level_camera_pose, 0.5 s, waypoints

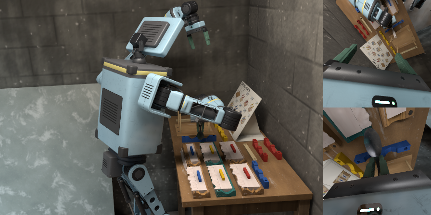R 191 789 1891, 2 96 28, -100 0 9, 15. L 200 288 1909, 25 96 -13, -63 26 73, 110. Base. Camera 877, -2 32 95, 100 5 0
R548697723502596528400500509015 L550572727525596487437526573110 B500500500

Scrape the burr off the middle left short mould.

R549704722503598521400501509000
